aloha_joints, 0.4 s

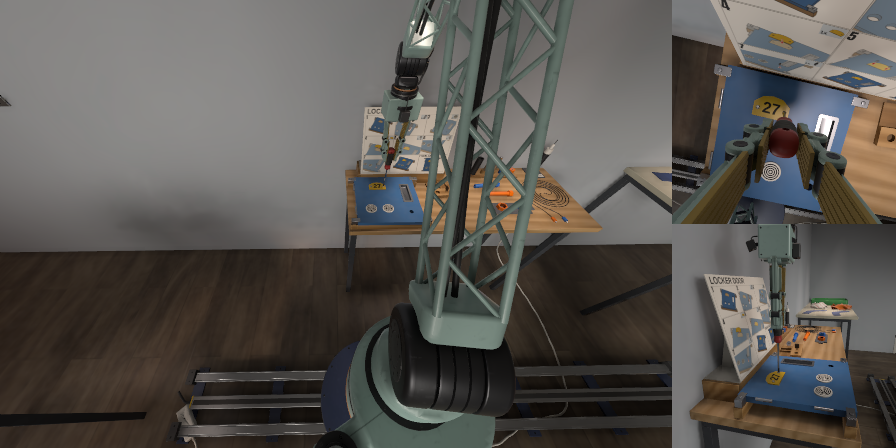R joints 33 35 102 1 42 -11, 673 -421 227, 1 0 -100, -38 -93 0, 31. Torso joints 149. Base. Camera 47 174 774, 56 -30 -77, -47 -88 0
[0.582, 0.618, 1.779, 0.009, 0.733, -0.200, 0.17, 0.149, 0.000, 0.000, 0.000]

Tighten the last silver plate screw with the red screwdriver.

[0.577, 0.620, 1.785, 0.001, 0.720, 0.450, 0.12, 0.149, 0.000, 0.000, 0.000]
